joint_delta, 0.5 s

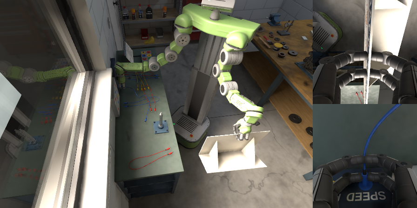R joints 48 25 17 50 145 110 51, 438 -588 47, 4 -3 -100, 70 71 1, 0, tips 18 -6 130, 18 5 130, -18 10 129, -18 -11 129. L joints 46 -18 88 46 111 158 -69, 365 494 240, 1 1 -100, 70 72 1, 0, tips 18 13 129, 18 -2 128, -18 -2 129, -18 13 130. Torso joints 762. Base. Camera 1126 437 1250, -48 -41 -78, -64 77 -1

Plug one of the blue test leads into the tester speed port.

R502482514517492515489500t500521483i500469472m500471476r500530477 L502495503504501500498500t500490493i500517484m500517485r500482489 B500500500
